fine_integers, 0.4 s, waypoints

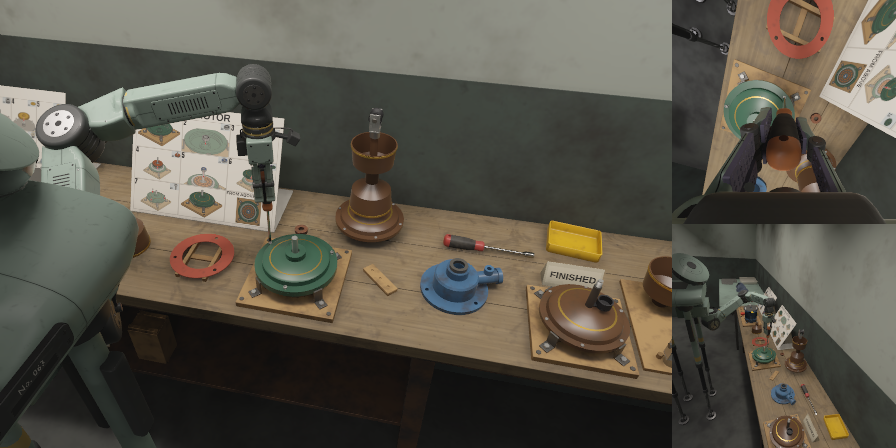R 662 -169 230, 0 0 -100, 93 37 0, 30. Base. Camera -224 -529 934, 74 16 -65, 22 -98 1
66195,-16857,23034,-17671,-25933,36,3040,0,0,0

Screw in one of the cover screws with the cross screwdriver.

66116,-17016,23022,-3126,-31219,-76,2144,-2,-21,0
